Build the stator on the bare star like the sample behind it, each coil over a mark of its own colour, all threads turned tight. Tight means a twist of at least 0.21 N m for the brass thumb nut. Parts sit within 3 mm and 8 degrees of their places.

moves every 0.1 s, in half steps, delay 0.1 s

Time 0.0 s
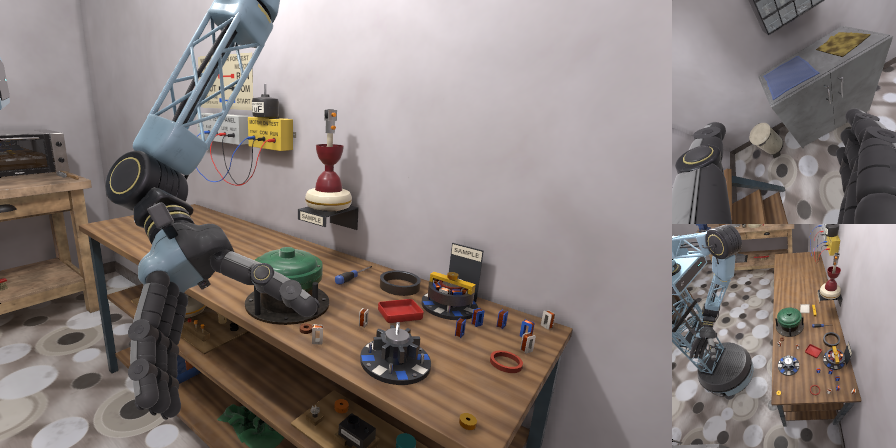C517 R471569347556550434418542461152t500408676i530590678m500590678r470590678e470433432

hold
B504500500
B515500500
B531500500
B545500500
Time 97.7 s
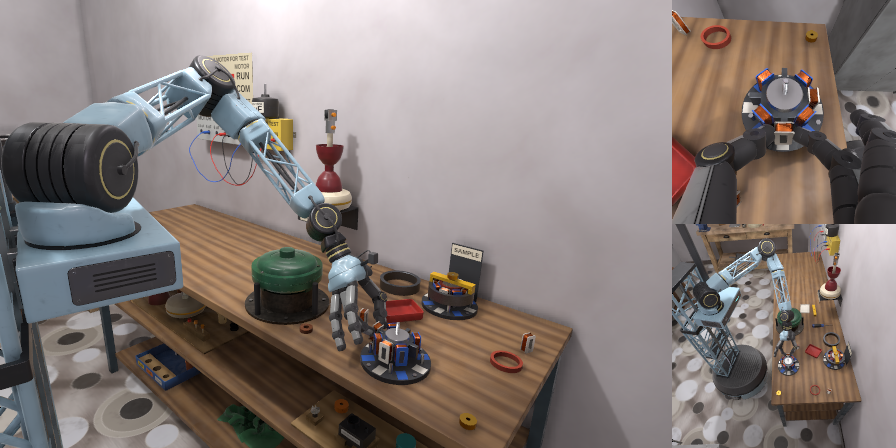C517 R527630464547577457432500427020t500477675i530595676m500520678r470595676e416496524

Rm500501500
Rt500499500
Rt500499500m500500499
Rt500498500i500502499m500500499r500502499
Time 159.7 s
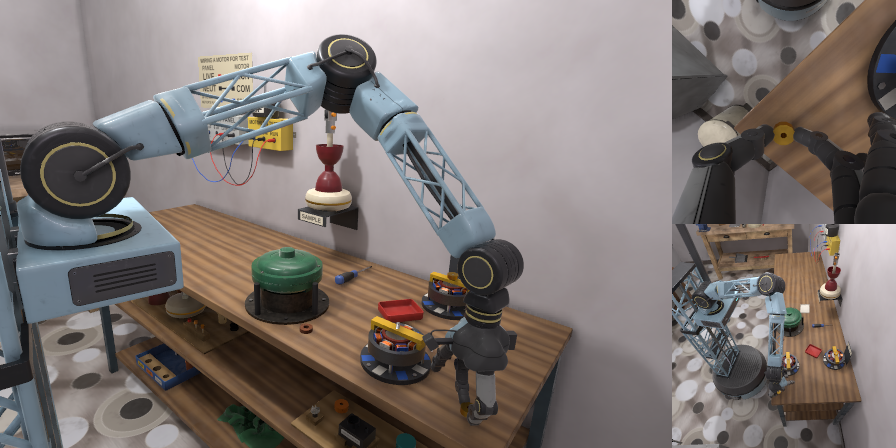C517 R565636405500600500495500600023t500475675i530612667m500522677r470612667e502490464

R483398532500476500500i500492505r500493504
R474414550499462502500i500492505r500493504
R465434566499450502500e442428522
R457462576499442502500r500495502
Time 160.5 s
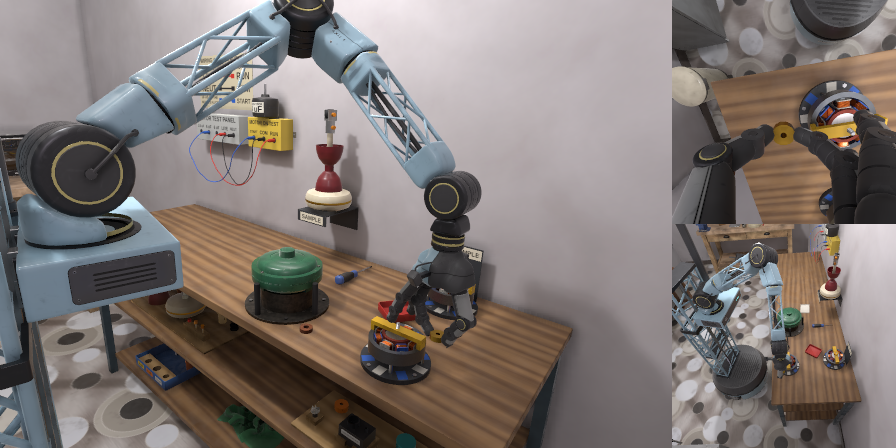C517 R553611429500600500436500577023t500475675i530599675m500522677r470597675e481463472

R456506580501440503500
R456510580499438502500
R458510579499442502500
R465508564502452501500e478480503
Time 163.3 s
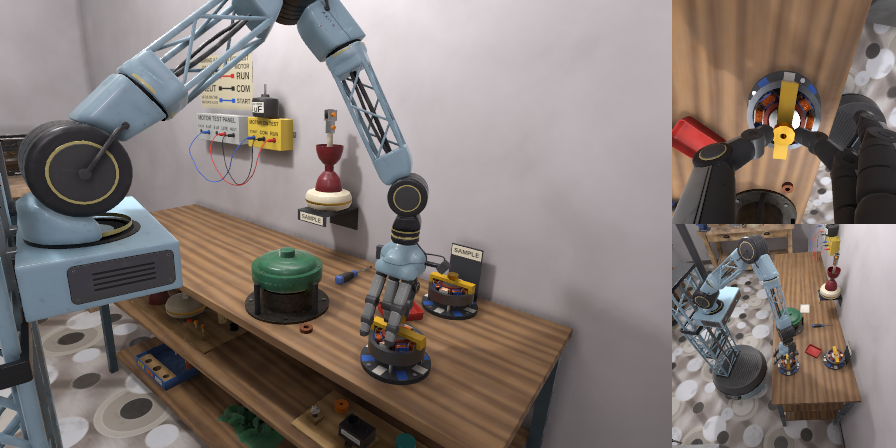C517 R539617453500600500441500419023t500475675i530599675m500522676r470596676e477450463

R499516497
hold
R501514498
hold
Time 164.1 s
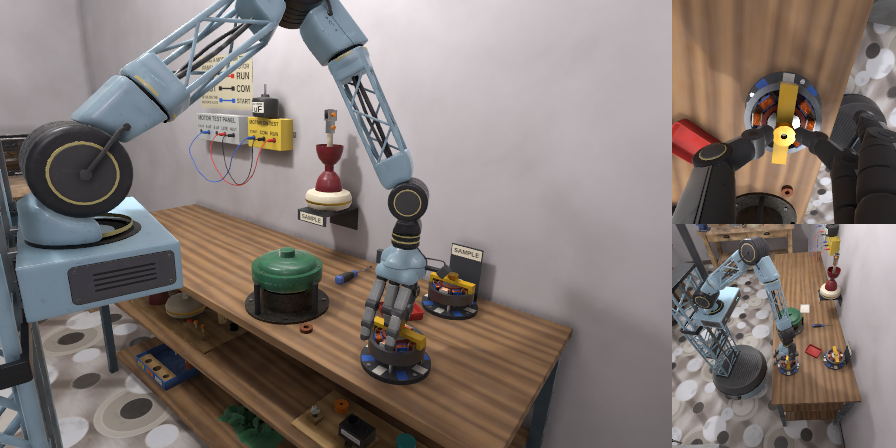C517 R539619452500600500440500420023t500476675i530599675m500522677r470595676e478452463

R497500501501606498500
R500500500501606498500
R500500500500604500500e478526552
R499500502498602499500
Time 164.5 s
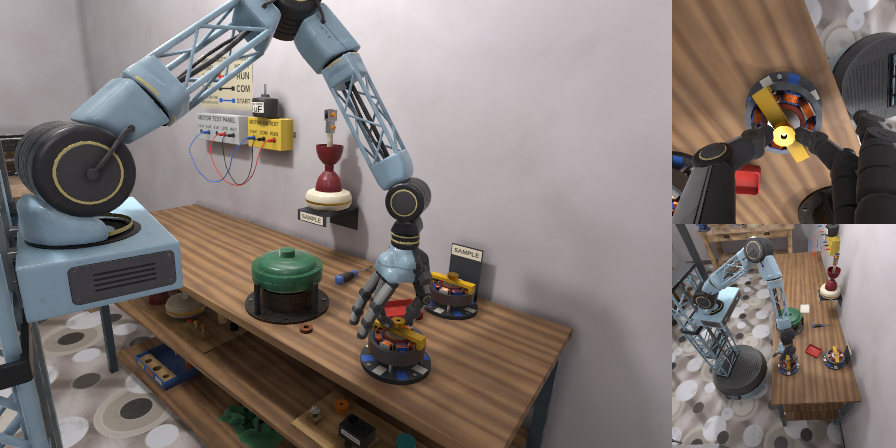C517 R539619452500600500402500480023t500475675i530599675m500522677r470595676e474456472

R500500500498600499500
R500500500499598497500e481526544
R500500500501598498500
R500500500501598498500
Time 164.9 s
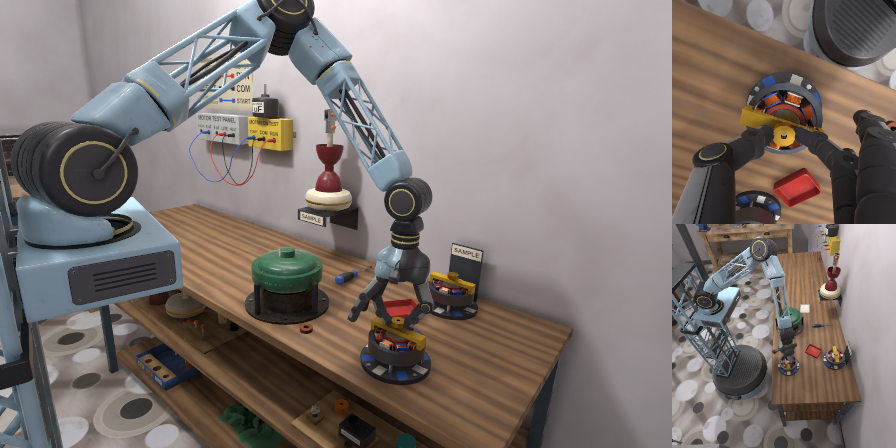C517 R539619453500600500409500541023t500475675i530599675m500522677r470595676e470462482

R500500500498596499500
R500500500498594499500
R502500501499594497500
R501500498501594498500
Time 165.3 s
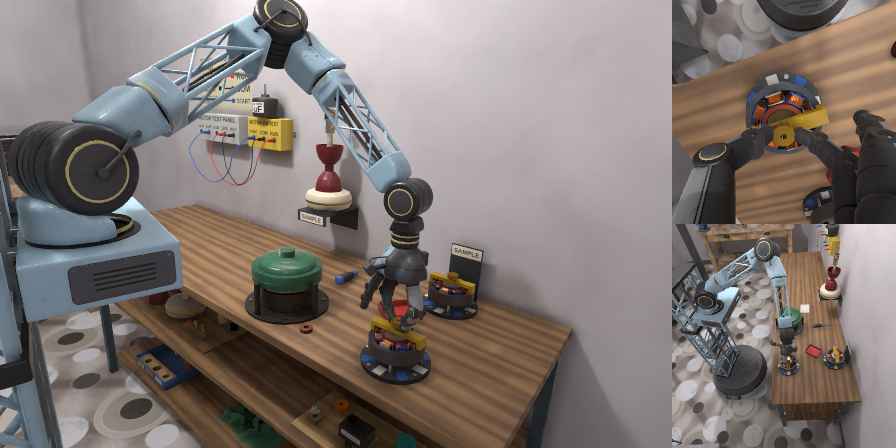C517 R538619453500600500462500593023t500475675i530599675m500522677r470595676e466468490

R501498498501592498500
R501500498500592500500
R501500498498592499500
R501500498498590499500
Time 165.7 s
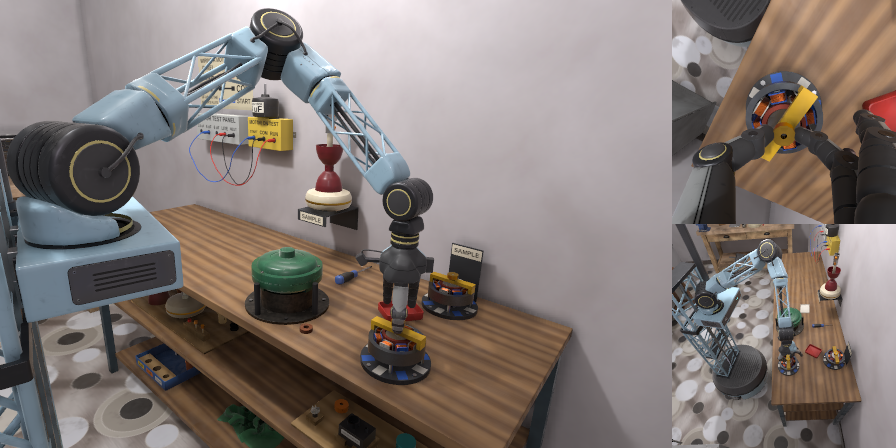C517 R538619453500600501527499596024t500475675i530599675m500522677r470595676e463474496

R501498498498590499500
R501500498500592500500
R501500498500592500500
R501498498500590500500
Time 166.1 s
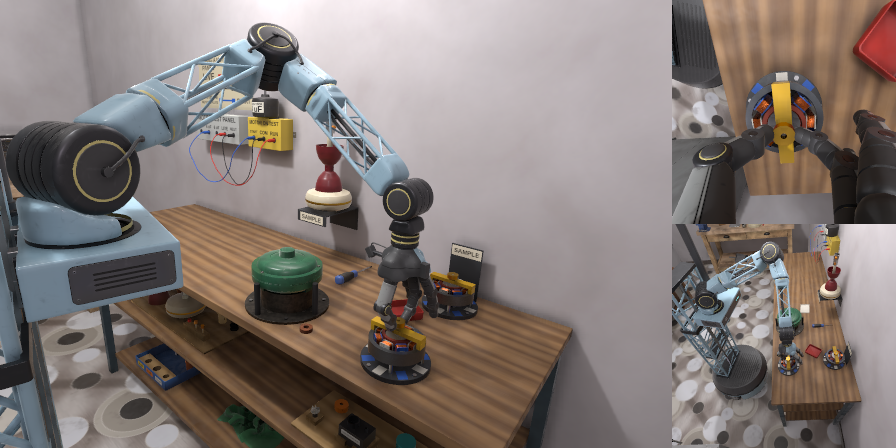C517 R538619453500600500579500561023t500475675i530599675m500522677r470595676e461480502

R501498498498590499500
R501500498498590499500
R499500497501588498500t500515495m500478491
R501498498501588498500
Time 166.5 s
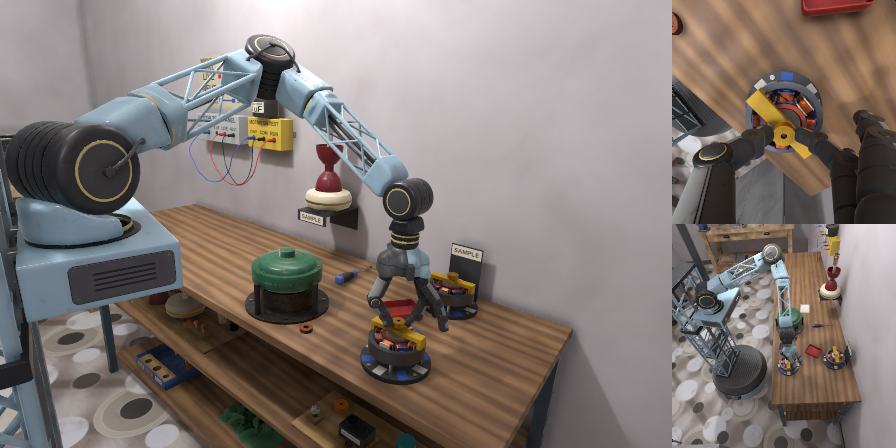C517 R539619453500600500600500502023t500475675i530599675m500522677r470595676e458485506

R499498497500588500500
R499500497500574500500
R499500497500542500500
R499498497500514500500
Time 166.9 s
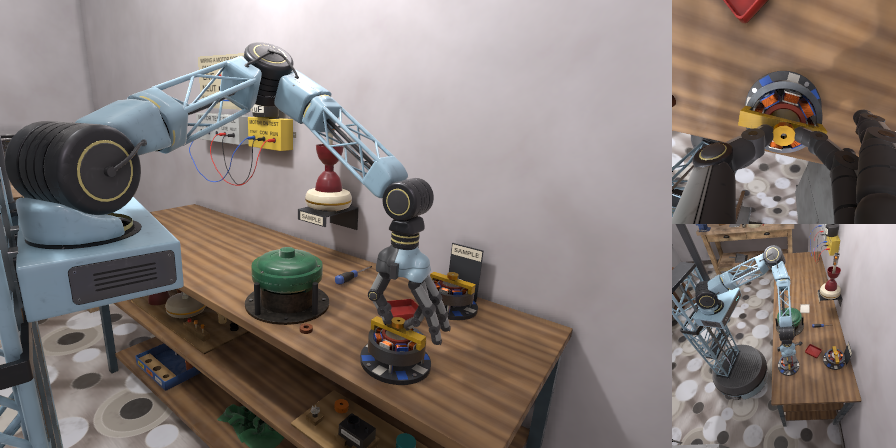C517 R539619453500600500586500449024t500475675i530599675m500522677r470595676e457489508

hold
Rm500479492
Rt500512496m500482494
R498500499500500500500t500505499m500492498
R498500499500502500500t500499500m500499500
Rm500501500
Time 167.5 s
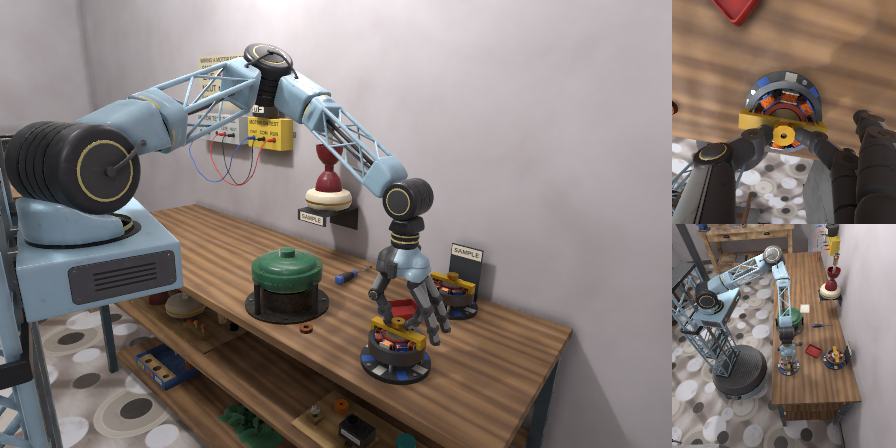C517 R539619453500600500585500447024t500475675i530599675m500522678r470595676e457489508

hold
R500500500500472500500t500499499m500500499
R500500500500438500500t500498500m500502500
R500500500499418502500t500494500i500506497m500507500r500507497
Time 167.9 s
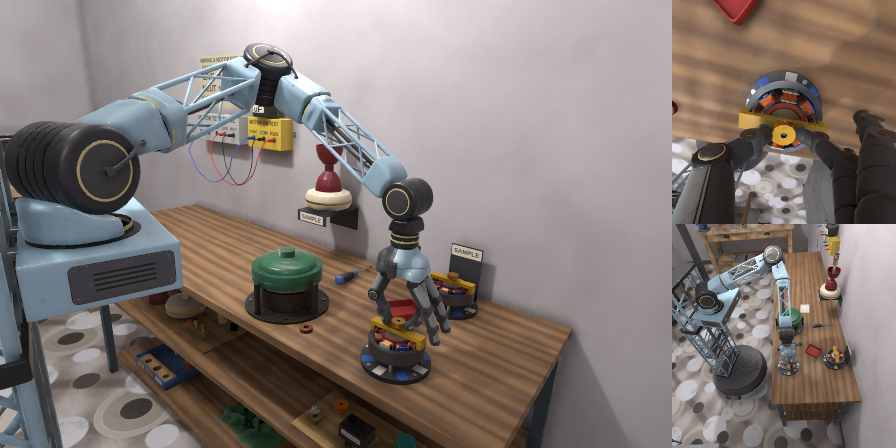C517 R538619453500600500587500451028t500473675i530599675m500524678r470595676e457489508

R500498500499412502500t500493500i500514491m500508500r500517491e506484489
R500498500499412502500i500518488m500505500r500517490
R500498500500412500500t500498500i500516488m500501500r500516489
R500498500500414500500i500512491r500514489
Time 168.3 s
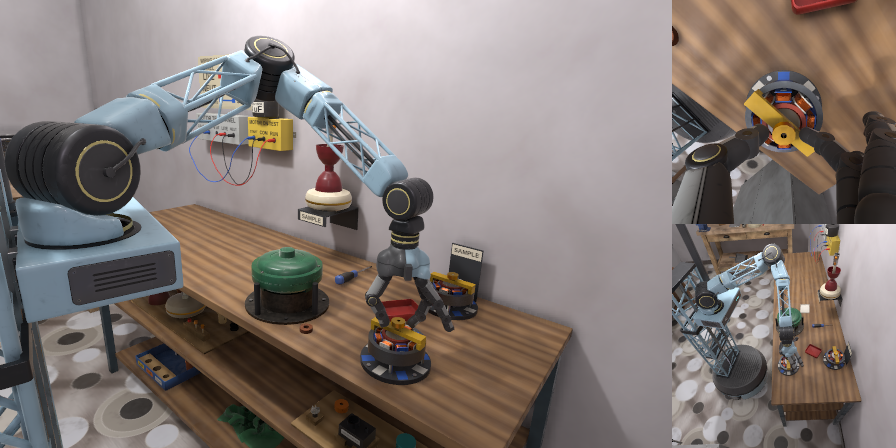C517 R538619453500600500600500509041t500467675i530611668m500532678r470609669e458485506

R498498499499412502500i500507494r500511492
R498500499499410502500i500504496r500507495
R500500500499410502500i500502498
R501500498499410502500r500501499
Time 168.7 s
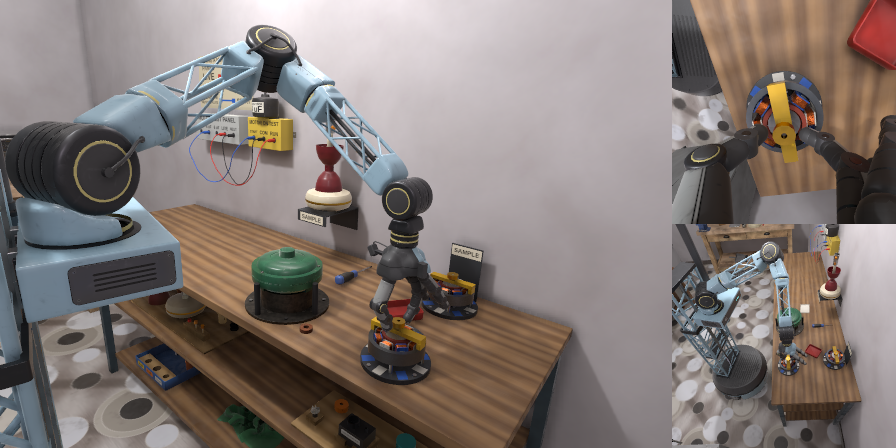C517 R538619453500600500576500565041t500466675i530623659m500531678r470624658e460480502

R500500500501410503500i500501499
R500498500502408501500
R501500498500408500500r500502498
R500498500500410500500
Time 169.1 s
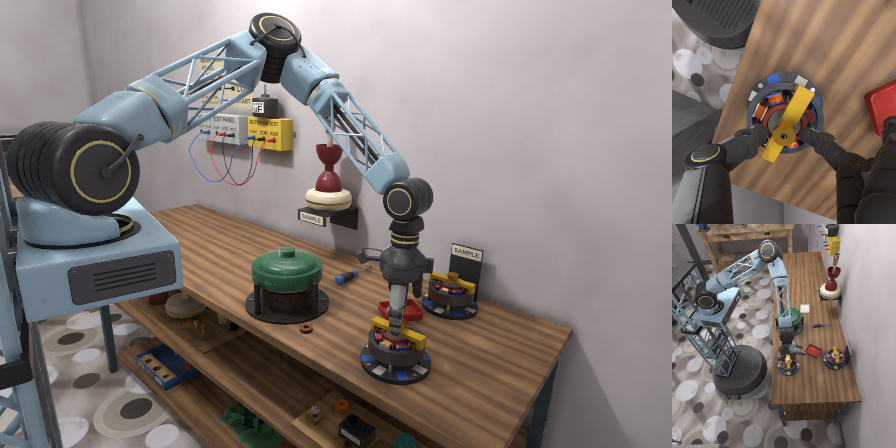C517 R538619453500600500521500598041t500466675i530624657m500531678r470623659e463475497

R500500500499410502500
R500500500499410502500r500503497
R500500500500408500500
R500500500500406500500
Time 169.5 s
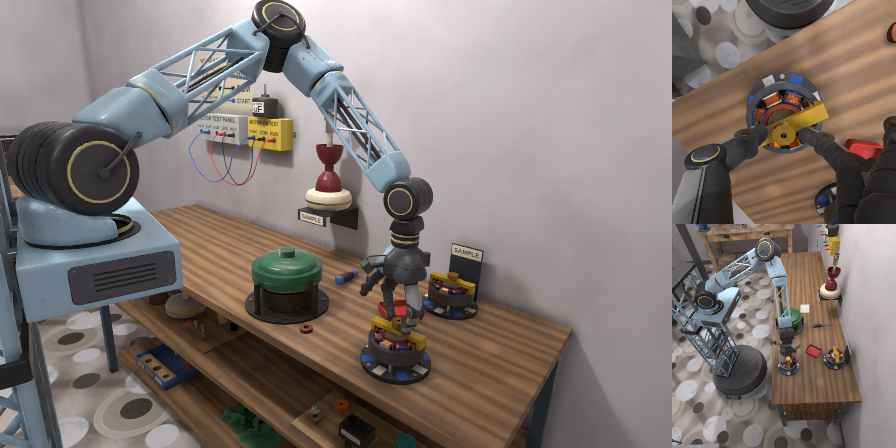C517 R538619453500600500458500591041t500466675i530624657m500531678r470623659e465469492

R500500500500406500500
R500500500499406502500
R500498500499404502500
R500498500501404503500
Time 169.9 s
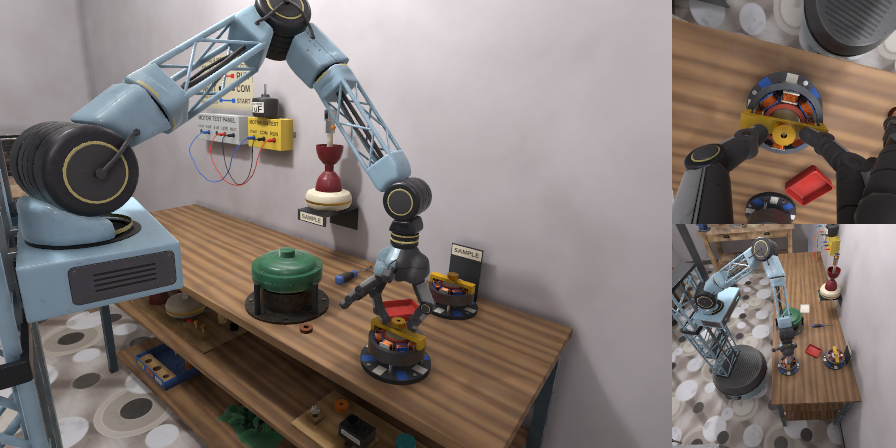C517 R538619453500600500411500546041t500466675i530624657m500531678r470622659e468463485

R500500500502402501500
R500502500502400501500
R498502499500398500500m500499500r500502498
R498502499499394502500t500504500m500496500
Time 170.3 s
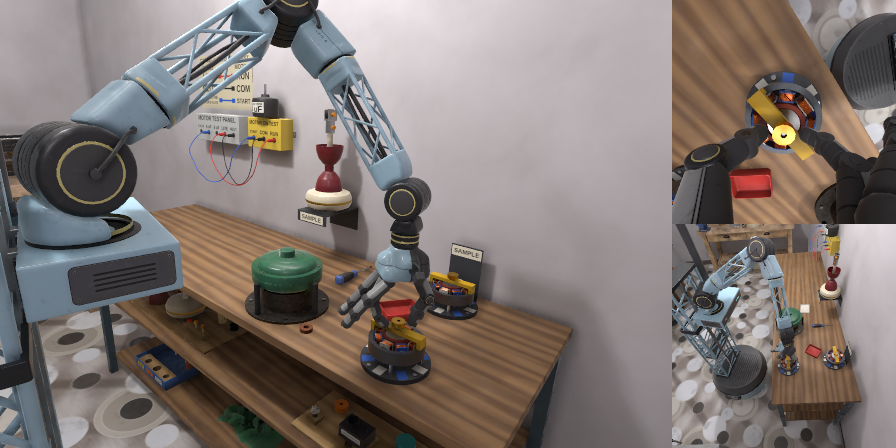C517 R539619453500600500401500487041t500466675i530624657m500531678r470622659e472458476

R500500500499394502500t500507500m500495500
R500500500500426500500t500509500m500495500r500503497
R500500500502468501500t500504500m500495500
Rt500504500m500495500
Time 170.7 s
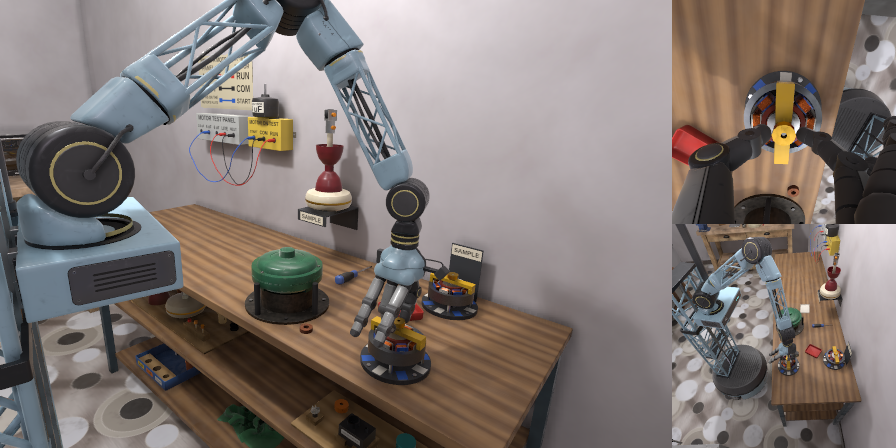C517 R539619453500600500438500421031t500472675i530624657m500526678r470621660e476454467

R499500502500504500500t500502500i500500501m500496499r500503497
R500500500500536500500t500508498i500496504m500488496r500500499e494504513
R500500500500576500500t500514495i500493506m500479491r500497503
R500500500500602500500t500516494i500493506m500476490r500494504
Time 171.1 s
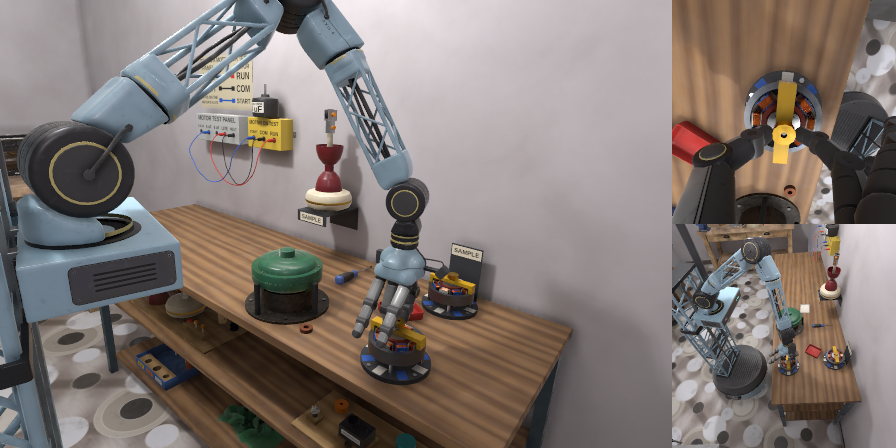C517 R538619453500600500434500425026t500474676i530624658m500523678r470619662e476454467

R500500500499606497500t500517494i500492506m500476490r500494504
R500500500499604497500i500492506r500492505
R501498498498600499500t500517494i500492506r500492505e480526546
R501498498500600500500i500492505r500492505
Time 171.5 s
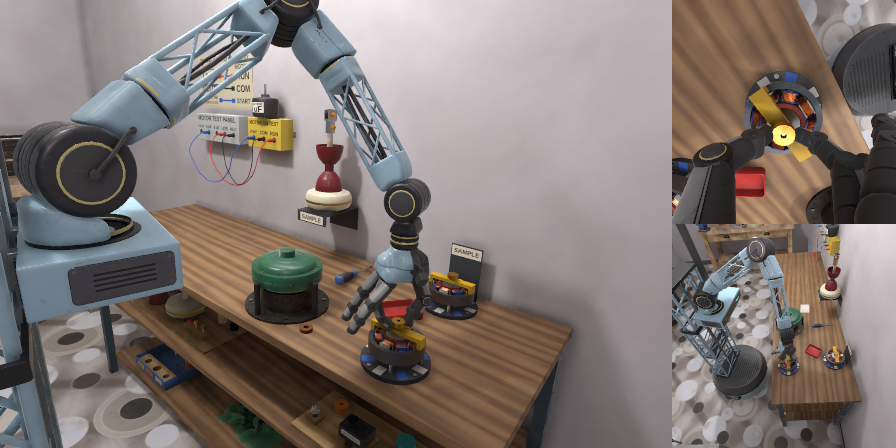C517 R538619453500600500401500487024t500475675i530614666m500522677r470611667e472459478

R499498497500598500500i500492505r500492505
R499498497501596498500i500493504r500492505
R499498497498594499500i500493504r500494503
R499498497498594499500
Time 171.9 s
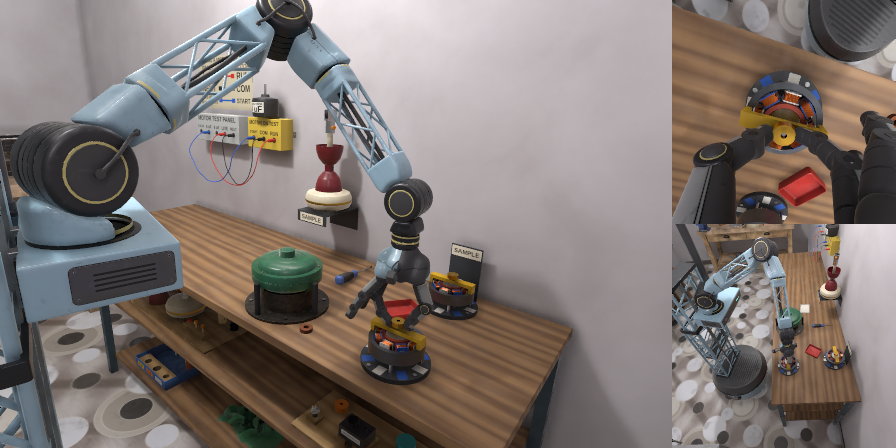C517 R539619453500600500412500547023t500475675i530605671m500522677r470603673e468465486

R498498499498594499500i500496502
R498498499501594498500i500497501r500497501
R499498497501592498500
R498498499500590500500i500497501m500476491r500497501
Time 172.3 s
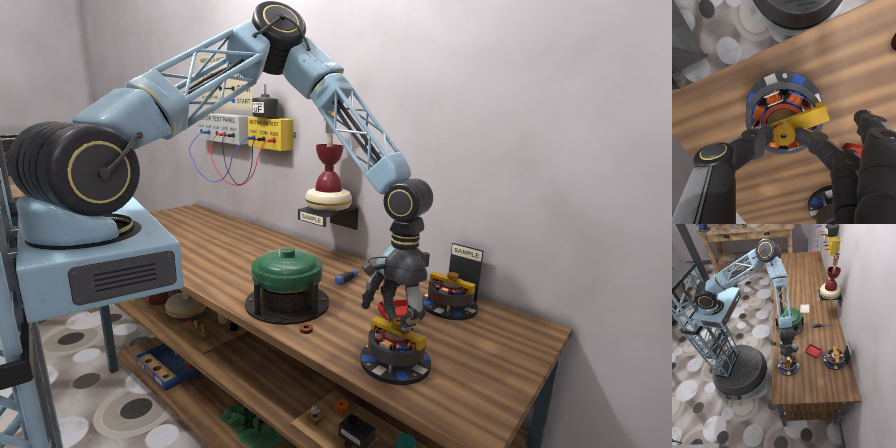C517 R539620453500600500467500594024t500475675i530599675m500522677r470597675e465471494

R498498499500590500500
R498498499500592500500
R498498499498592499500t500515494i500498501m500477491
R498498499498590499500
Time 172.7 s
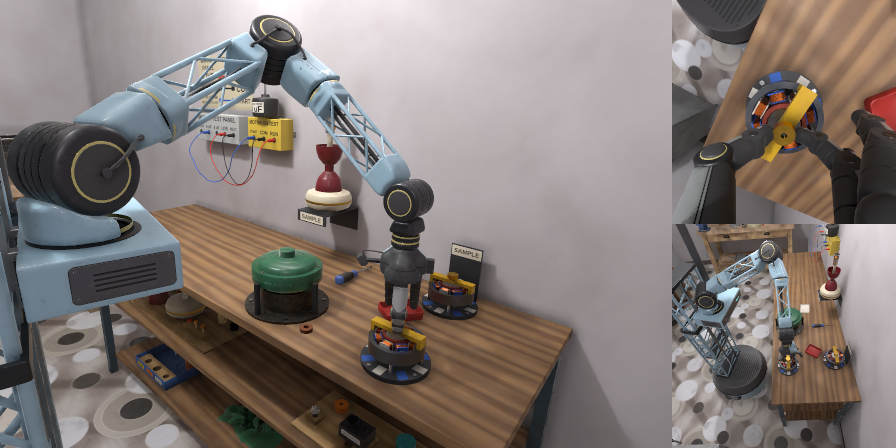C517 R539620453500600500530500595024t500475675i530596676m500522677r470594676e462477499

R498498499501590498500t500514495m500478492
R498498499501588498500m500479492
R497498501500588500500
R499498502500588500500
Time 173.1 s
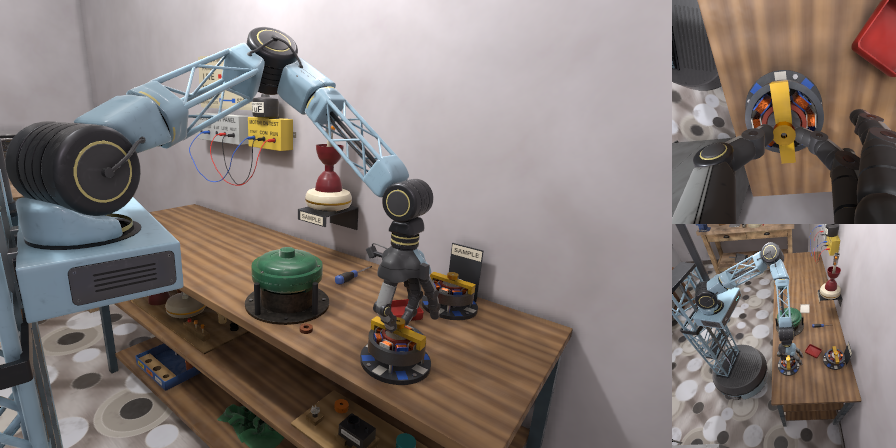C517 R539620453500600500576499565024t500475675i530595676m500522678r470594676e460482504

R500498500500588500500
R499498502500588500500
R499498502500588500500
R499498502501580498500
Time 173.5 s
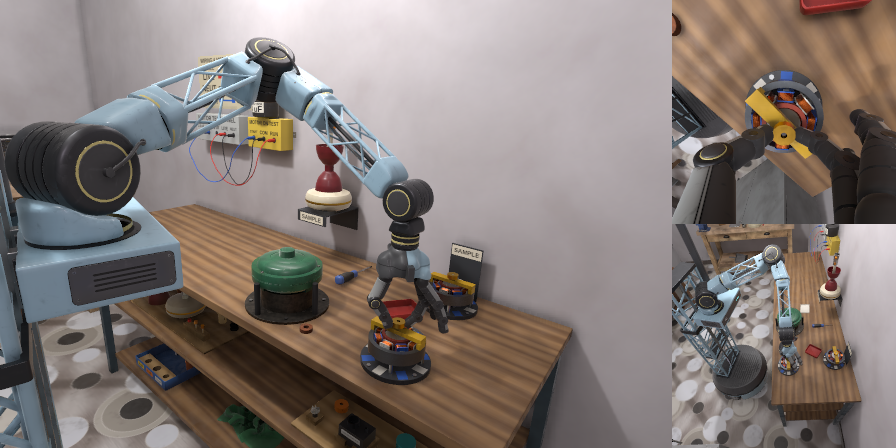C517 R538620453500600500600500500024t500475675i530595676m500522678r470594676e458487507

R500498500501554498500
R499498502500526500500
R499498502500512500500
R499498502500508500500t500513495m500480492
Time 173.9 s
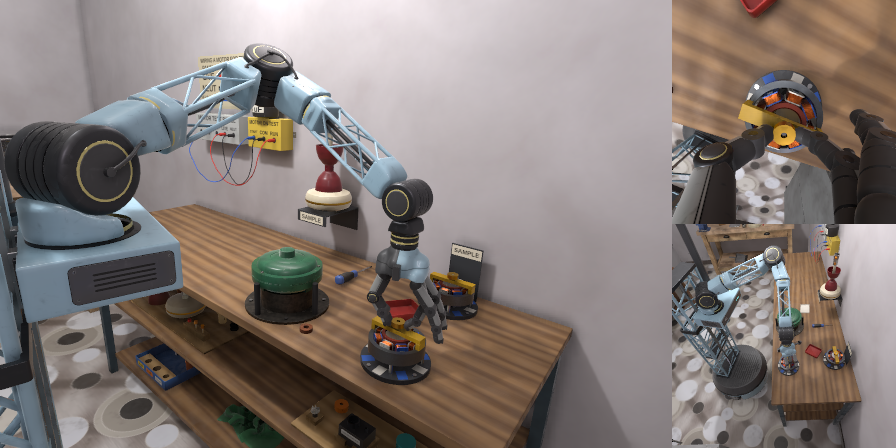C517 R538620453500600500592500462024t500475675i530595676m500522678r470594676e457490508

R499498502500508500500
R500498500500508500500
R500498500500508500500
R499498502500508500500
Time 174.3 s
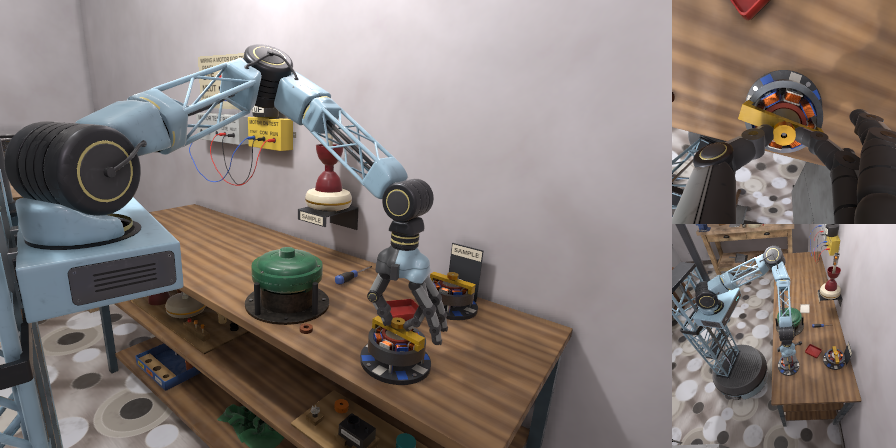C517 R538620453500600500589500455024t500475675i530595676m500522678r470594676e457490508

R499498502500508500500
R500498500500508500500
R500498500500510500500
R500498500500510500500
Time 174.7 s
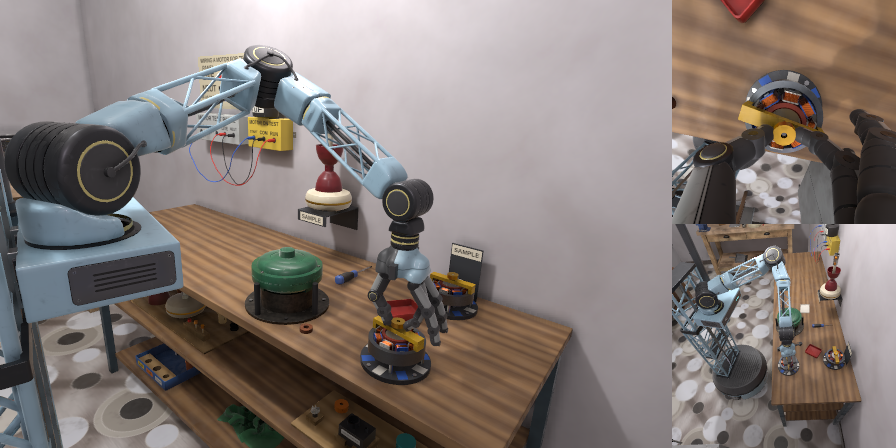C517 R538620453500600500587500450024t500475675i530595676m500523678r470594676e457490509

R499502497500510500500e493530514
R498504493500508500500e479576537
R498502493500506500500e468616550
R501500498t500515495m500478492e462632550
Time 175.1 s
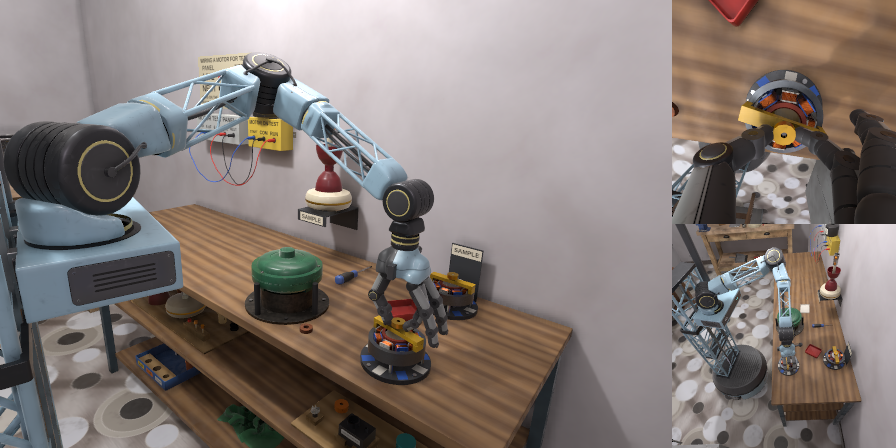C517 R538620453500600500583501444024t500475675i530595676m500522678r470594676e455497512

R501496503m500477491e466612537
Re484560516
R502498501501500498500
Rm500478492
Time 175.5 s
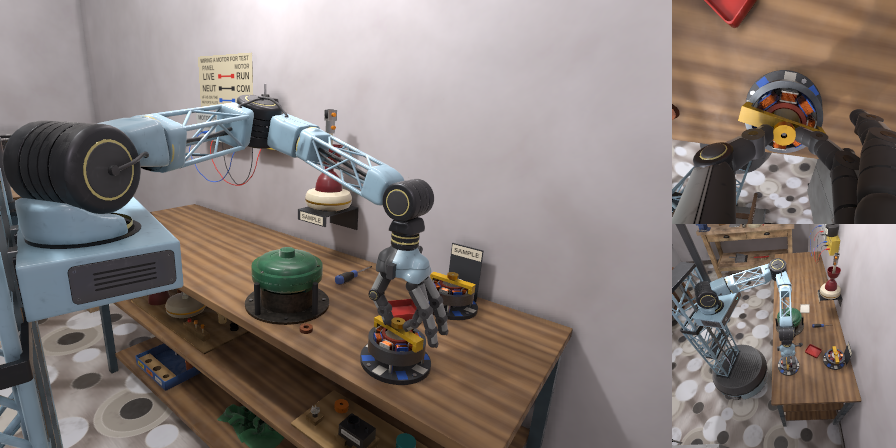C517 R538620453499600500582500443024t500475675i530595676m500522678r470594676e450517519

hold
Rt500514495m500480492
Rt500513496m500481493
Rm500482493
Rt500512496
hold
Rm500483494
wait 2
R499498502500502500500t500508497m500488496e504468495
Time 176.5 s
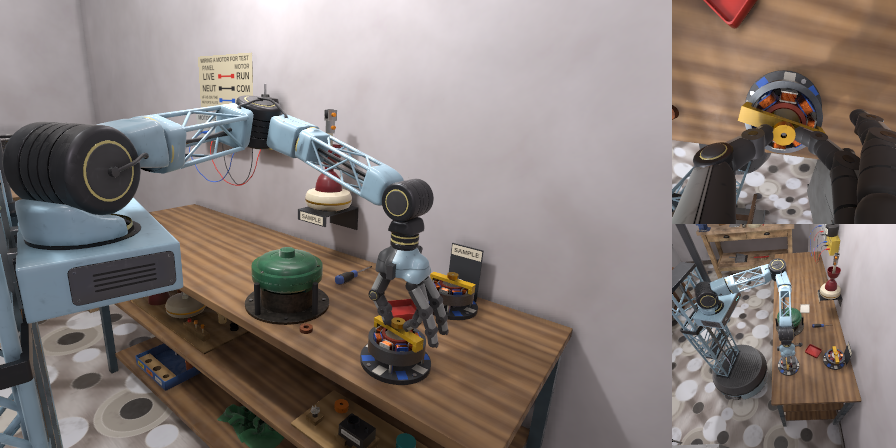C517 R538620453500600500582500443024t500475676i530595676m500522678r470594676e449517519

Rt500502499m500496499e511438487
R499496502t500499500m500499500
R499496502500496500500m500500499
R500500500498472499500t500499500m500500499e508474490
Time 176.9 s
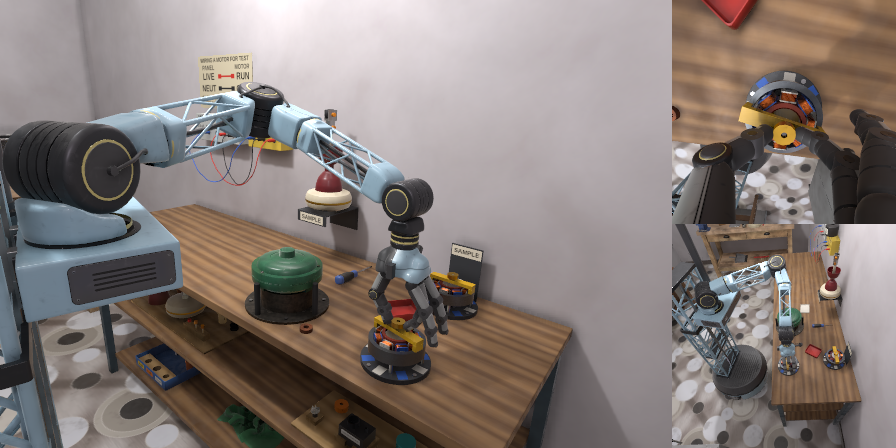C517 R538619453500600500582500443027t500474676i530595676m500524679r470594676e451510517

R501500498498444499500m500500499
R501498498499426502500t500496500m500502500
R498498499499418502500t500492500i500511494m500507500r500511494
R500498500499414502500t500492500i500517491r500517491
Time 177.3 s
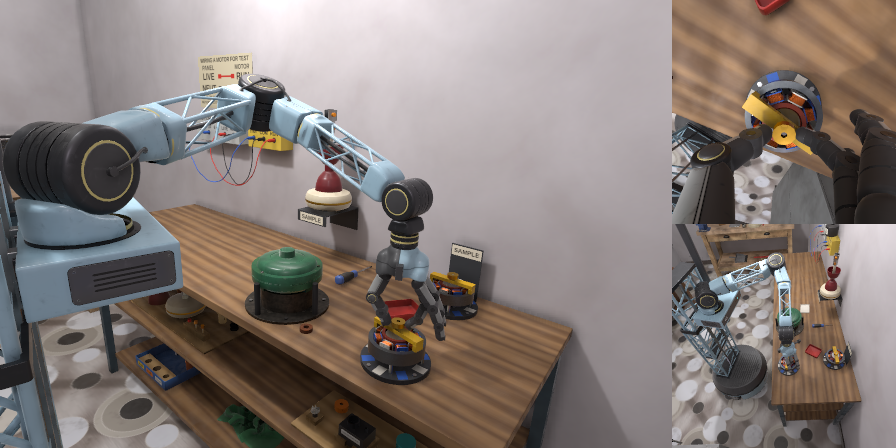C517 R538619453500600500598500479032t500471676i530595676m500526678r470595676e452505516

R498498499500412500500t500496500i500517490m500504500r500517490e501488496
R500498500500412500500i500516489m500501500r500515490
R500500500499412502500t500501500i500514490r500513491
R501498498499412502500i500510492r500510493e503492497
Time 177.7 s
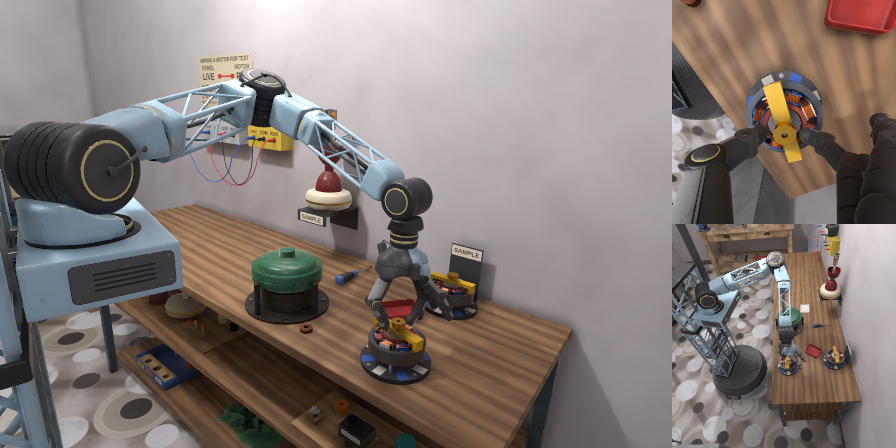C517 R538619453500600500592500540042t500466676i530616664m500531678r470615664e452502515

R501498498499412502500r500506495
R500500500500412500500i500503498
R500500500500412500500r500502498
R501500498499412502500e501492498
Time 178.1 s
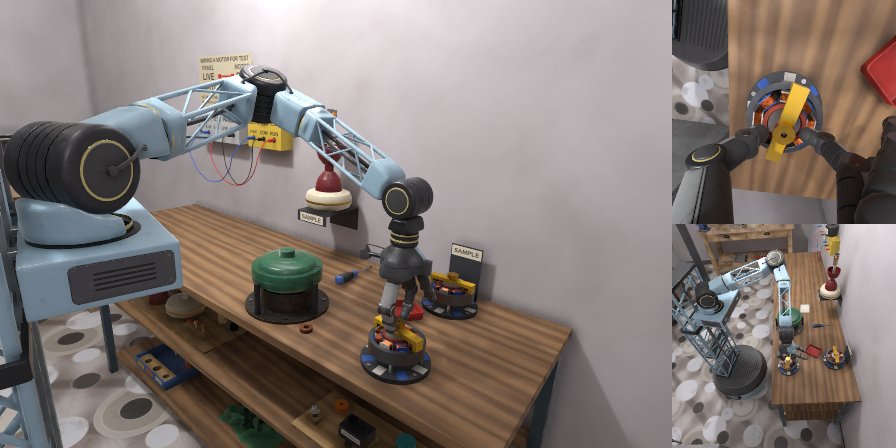C517 R538619453500600500551500586041t500467676i530624657m500531678r470622660e453500514

R500500500499412502500r500504496
R500500500500412500500
R500498500500412500500
R501498498500412500500r500504496e501488496
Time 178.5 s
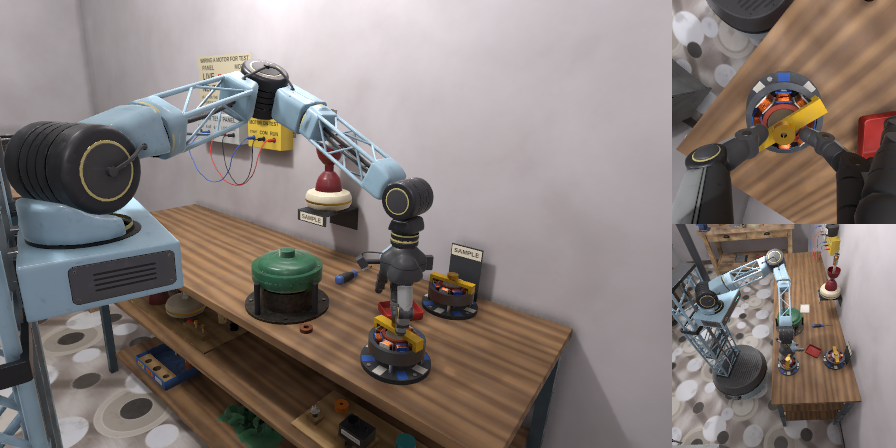C517 R538619453500600500491500600041t500467676i530625657m500531678r470622659e454497513

R500500500499412502500r500503497
R500500500499412502500
R500500500500412500500
R500500500500412500500
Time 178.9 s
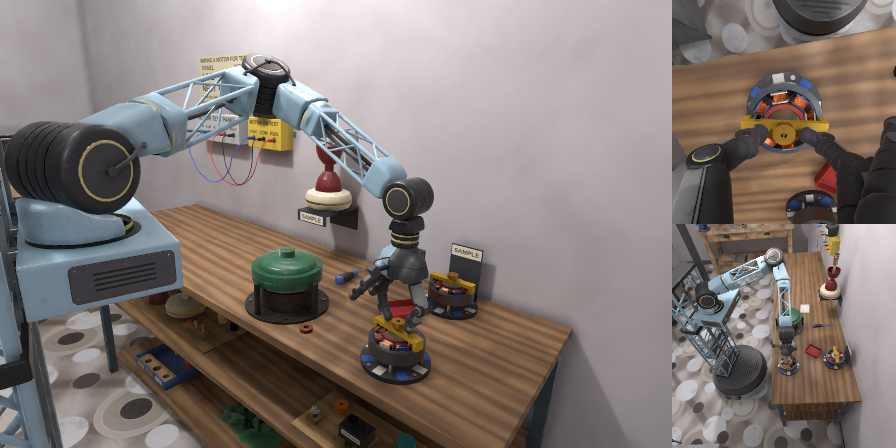C517 R538619453500600500435500576041t500467676i530625657m500531678r470621660e455494511

R500500500500412500500e502486494
R500498500499412502500
R500500500499412502500
R500500500500412500500r500503497
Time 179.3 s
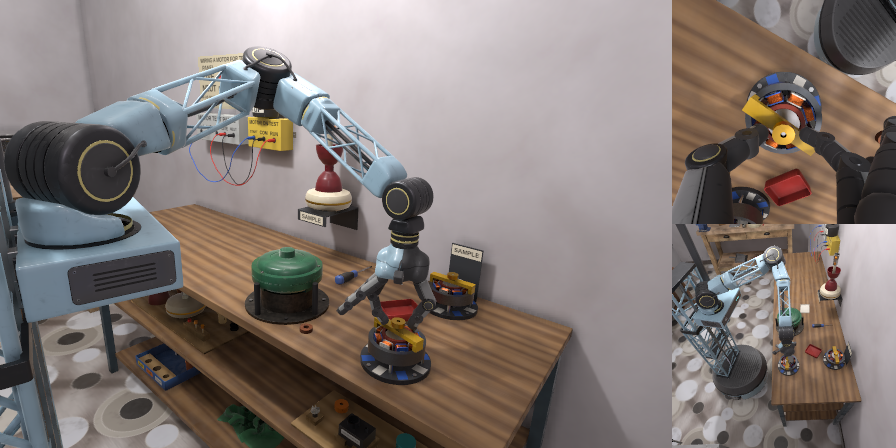C517 R538619453500600500403500523041t500467676i530625657m500531678r470621660e456491509

R500500500500414500500
R500500500500414500500e506482489
R500500500499412502500t500502500m500498500r500504496
R500502500499412502500t500505500m500495500
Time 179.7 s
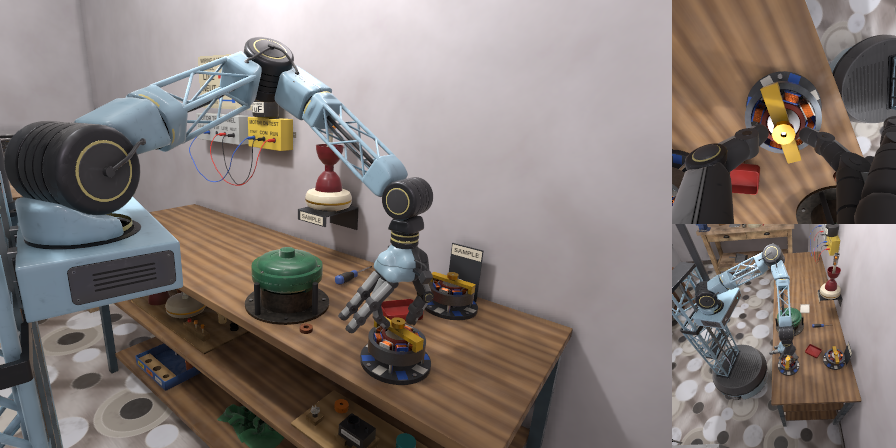C517 R538619453500600500407500462041t500467676i530625657m500531678r470620661e458486507

R500502500500412500500
R501500498500434500500t500505500m500495500
R500500500500466500500t500505500m500495500
Rt500505500m500495500
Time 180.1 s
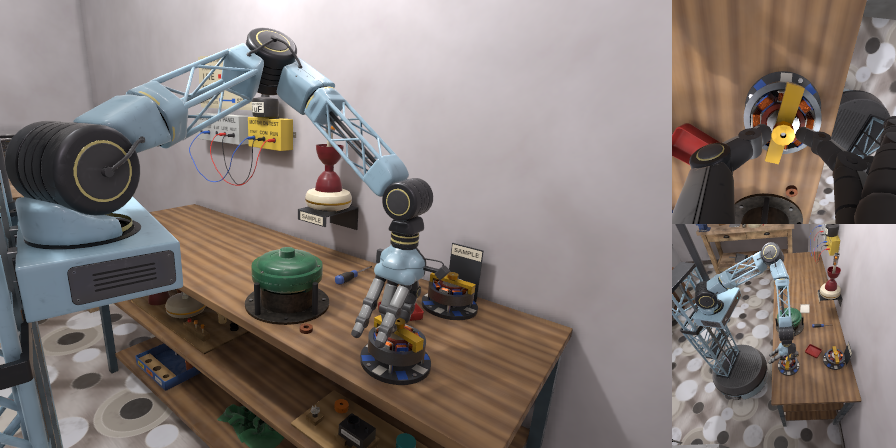C517 R538619453500600500439500421030t500472676i530625657m500526678r470620661e460482504

Rt500502499i500499501m500497499
R500500500500524500500t500507497i500495504m500488495r500502498e495512509
R500500500500558500500t500513495i500493506m500479491r500498502
R500500500500582500500t500516494i500492506m500477490r500495504
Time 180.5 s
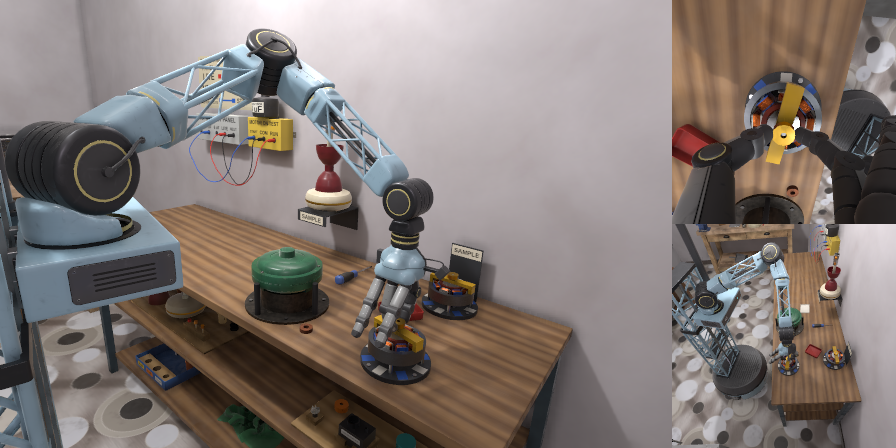C517 R538619453500600500436500423026t500474675i530623658m500523677r470619662e459482504

R500498500501590498500t500516495i500492506m500476491r500494505
R500498500501590498500i500492506r500493505e490524516
R500498500501590498500i500492505
R500498500500588500500i500492505r500497502
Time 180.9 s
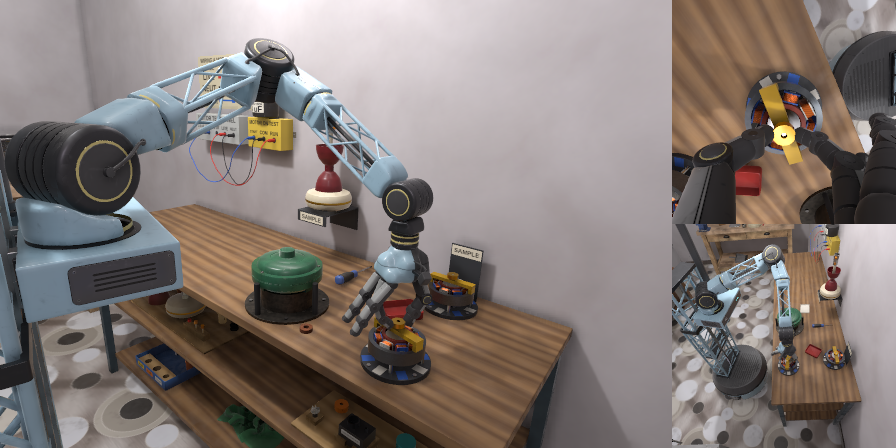C517 R538619453500600500404500473024t500475675i530613666m500522677r470612668e458487507

R500498500500588500500i500492505
R500498500500586500500i500492505r500501499e491522514
R500498500501586498500t500515494i500492505
R500500500499586497500
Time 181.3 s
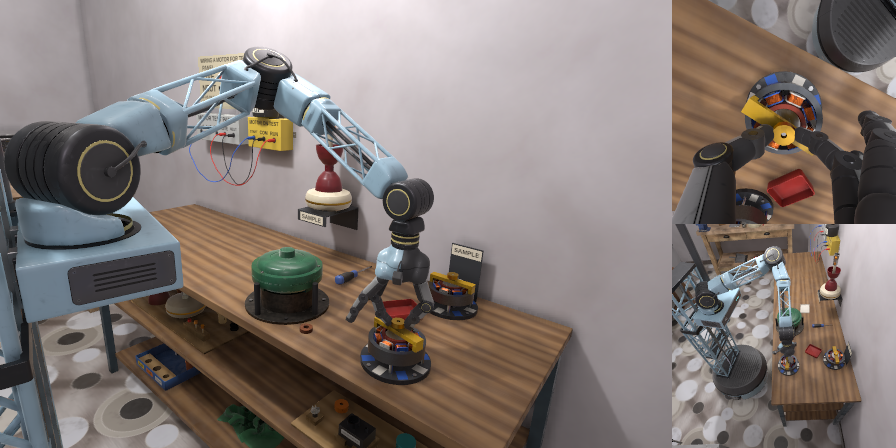C517 R538619453500600500406500534024t500475675i530603672m500522677r470606672e456491509

R500498500501588498500
R500498500500588500500
R501500498500586500500e494522511
R501498498500586500500
